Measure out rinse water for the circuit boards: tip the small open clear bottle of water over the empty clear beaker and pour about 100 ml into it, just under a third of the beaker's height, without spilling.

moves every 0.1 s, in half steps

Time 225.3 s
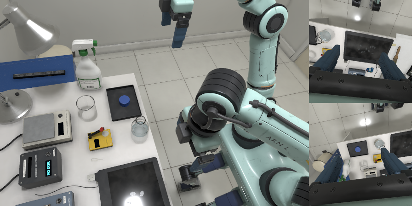C557 R524606380500600500526500404094e588586380 L535627298500600500527500404094e599588266

hold
R500506498498502498500
R499516496496508497500
R501538492489518491500
R500562488482528484500
R499590480471540478500
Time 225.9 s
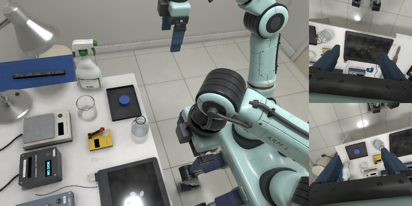C557 R524610379504600495519495402094e589586381 L535627298500600500527500404094e599588266

R499612474462554473500
R498628468457564467500
R498632466453570464500
R495630464451572462500
R491626465451574462500
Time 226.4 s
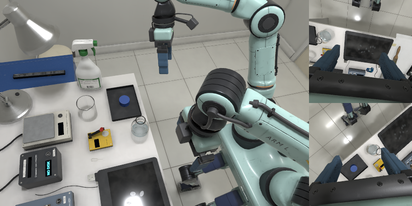C557 R524635373517591463474468409094e588587383 L535627298500600500527500404094e599588266

R489618465451574462500
R487612465451574462500
R486604468451572462500
R484598468451572462500
R480590470451574464500
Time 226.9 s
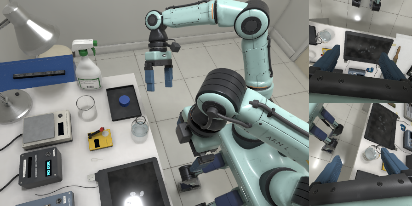C557 R522657366510568427426456449094e581590384 L535627298500600500527500404094e600588266

R478586473451574464500
R478580475451574462500
R477574477451574462500
R477566479451572462500
R475560481453572464500
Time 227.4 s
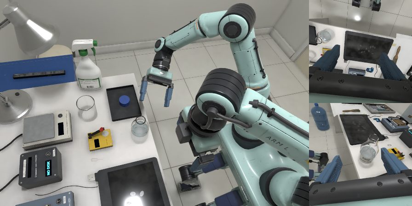C557 R517673360482540410404472506094e573596387 L535627298500600500527500404094e599588266

R478552485457566465500
R480542488462558471500
R485530492471544478500
R489520493480532485500
R494512497489518489500
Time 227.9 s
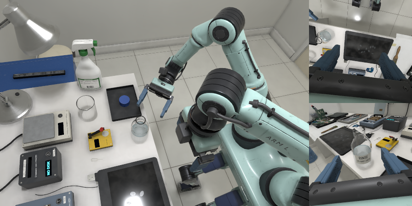C557 R514681358455524414411497546094e567600389 L535627298500600500527500404094e599588266

R496506499493510495500
hold
hold
hold
R500500498
R497504494
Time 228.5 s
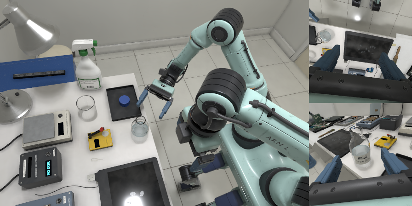C557 R513682358452522415413500550094e567601389 L535627298500600500527500404094e599588266

R494508489
R489516477
R481522466
R473530449
R466534438
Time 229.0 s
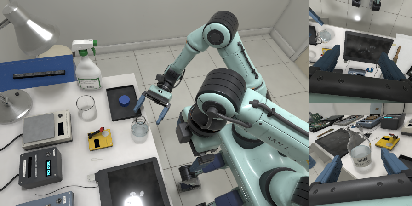C557 R510686351452522415413500549094e564603388 L535627298500600500527500404094e599588266

R463536430
R460534429
R463528434
R468522442
R476514457
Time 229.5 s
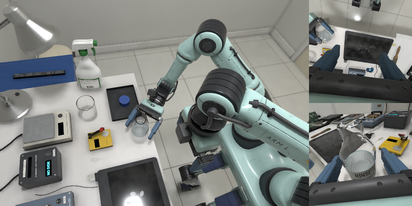C557 R503692338452522415413500549094e557608384 L535627298500600500527500404094e599588266

R484508470
hold
hold
hold
R500500500500500500460
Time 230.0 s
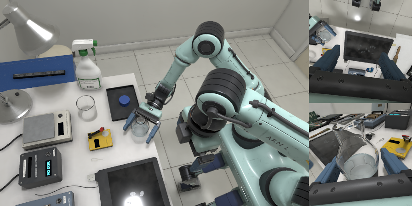C557 R501693336452522415413500549089e555609382 L535627298500600500527500404094e599588266

R500500500500500500460
R500500500500500500460
R500500500500500500490
R500500500500500500490
R500494500500500500490
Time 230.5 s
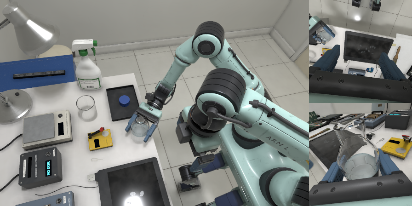C557 R501693336452522415413500549073e555609382 L535627298500600500527500404094e599588266

R500486500
R498470500
R498452500
R496434501
R494422501
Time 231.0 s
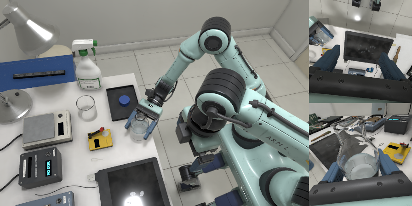C557 R501685336452523415413500550073e559605382 L535627298500600500527500404094e599588266

R490422501
R488430502
R488446500
R488464502
hold
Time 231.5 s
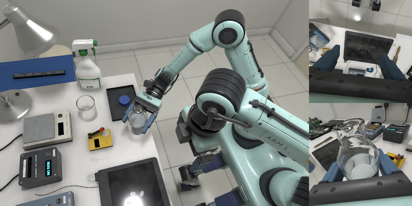C557 R499674336452523415413500550073e567598382 L535627298500600500527500404094e599588266

R496490501
hold
hold
hold
R494496501500500498500
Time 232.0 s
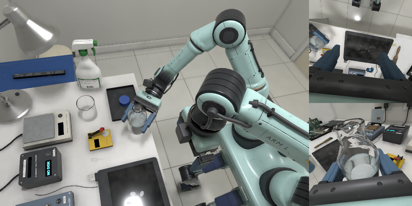C557 R498673336452522415413500549073e568597382 L535627298500600500527500404094e599588266

R486496500497502496500
R470494502495504491500
R456492502490508485500
R440490502485516476500
R428492502480524470500
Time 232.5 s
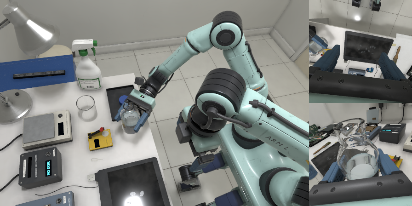C557 R491672336450522417416511554073e565599382 L535627298500600500527500404094e599588266

R420492503473532465500
R414496505469538464500
R414496507465542462500
R416498507463542463500
R420500507459542463500
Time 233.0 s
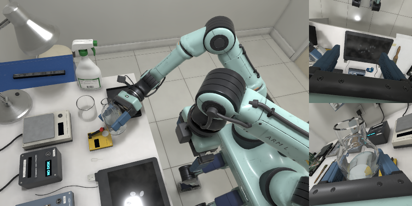C557 R474671337434520427439543566073e561602380 L535627298500600500527500404094e600588266

R422502508457540463500
R427506510453538466500
R429506511451534468500
R435508513450528470500
R443508512452522472500
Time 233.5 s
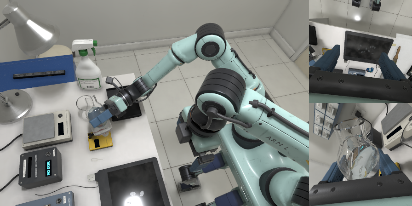C557 R459673338423514438468575558073e555607378 L535627298500600500527500404094e600588266

R455508512457514478500
R467506510465510482500
R477504507474506487500
R484500504483502492500
R492500503489500495500
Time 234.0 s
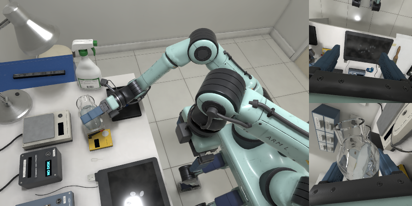C557 R453674340421511440480588543073e551612378 L535627298500600500527500404094e599588266

hold
hold
hold
hold
R500498500498500498500
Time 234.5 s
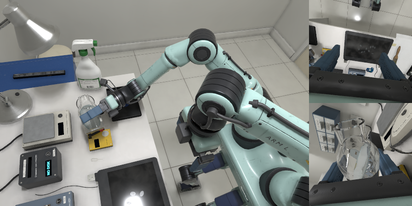C557 R453674340421510440480589541073e550613378 L534627298500600500527500404094e599588266

R500498500496500499500
R500498502491500495500
R500498502489500493500
R501496504483500492500
R503496504479500491500
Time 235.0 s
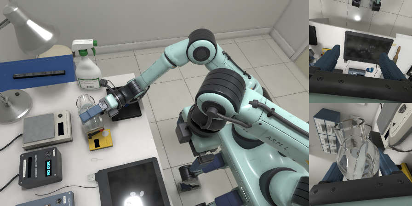C557 R453674341421509439484592534073e550614379 L535627298500600500527500404094e599588266

R501494504476500489500e496504501
R501492504476500489500
R500492502481500490500
R500494502483500492500
R500494502485500494500
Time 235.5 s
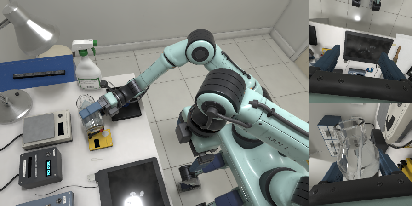C557 R453673341421505438490597521073e550614379 L534627298500600500527500404094e600588266

R500494500487500494500
R500494500489500495500
R500494500489500495500
R500496500489500495500
R500496500489500495500
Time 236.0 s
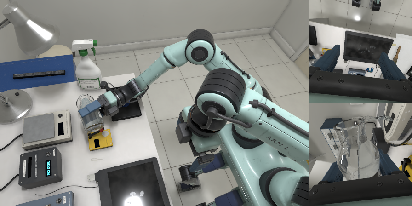C557 R453672341422503438494599513073e549615380 L535627298500600500527500404094e600588266

R500496500489500495500
R500494502489500495500
R500494502489500495500
R500492502489500495500
R500492500489500495500
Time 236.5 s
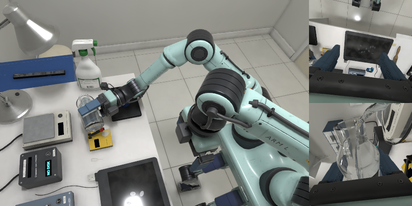C557 R453672342422501438497600506073e549615381 L535627298500600500527500404094e600588266

R500492500489500495500
R500494500491500495500
R500494500494500497500
hold
R500496500498500498500
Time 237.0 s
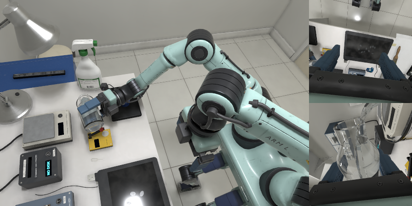C557 R453671342422500438499600501073e549615381 L535627298500600500527500404094e600588266

hold
hold
hold
hold
hold
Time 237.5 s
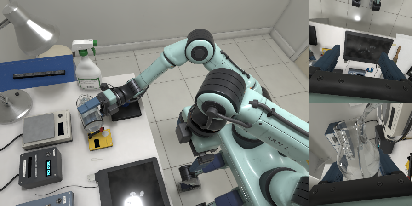C557 R453671342422500438500600500073e550615381 L535627298500600500527500404094e600588266

hold
hold
hold
hold
hold
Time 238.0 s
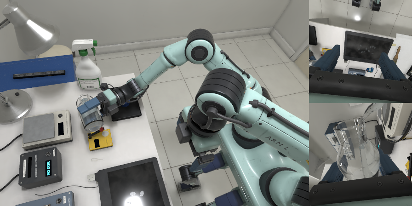C557 R453671342422500438500600500073e550615381 L535627298500600500527500404094e600588266

hold
hold
hold
hold
hold
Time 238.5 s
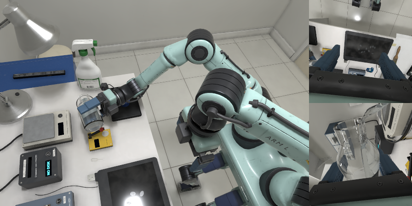C557 R453671342422500438500600500073e550615381 L535627298500600500527500404094e600588266

hold
hold
hold
hold
hold
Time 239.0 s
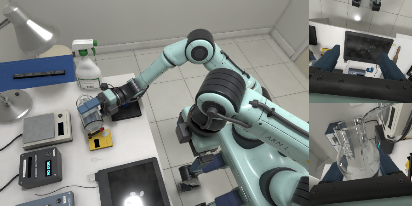C557 R453671342422500438500600500073e550615381 L535627298500600500527500404094e600588266

R500500500
R500502500504500501500
R502504498511500505500
R502508498521500509500
R501510496532500516500
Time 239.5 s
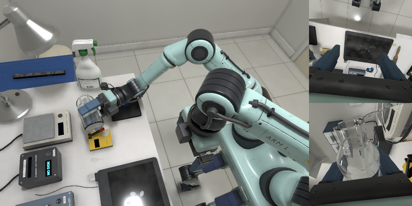C557 R453672341422502438497600507073e550615381 L535627298500600500527500404094e600588266

R503512496543500521500
R505514495554500525500
R513510492560500528500
R522504487564498530500
R538498485565492532500
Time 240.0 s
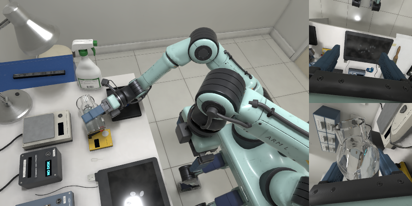C557 R455674340421511440479588544073e551612378 L534627298500600500527500404094e600588266

R552490485563484532500
R563490488559476533500
R571488489555470533500
R575490490551466536500
R579492489549460536500
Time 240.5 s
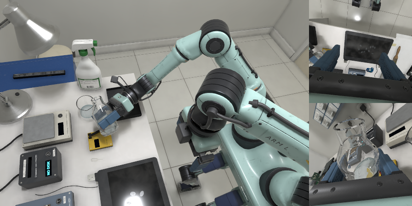C557 R468672337428518433452557567073e558604378 L535627298500600500527500404094e600588266

R582494491545458538500
R586498493543456539500
R592500494540454541500
R598502493536456544500
R606510496534460544500
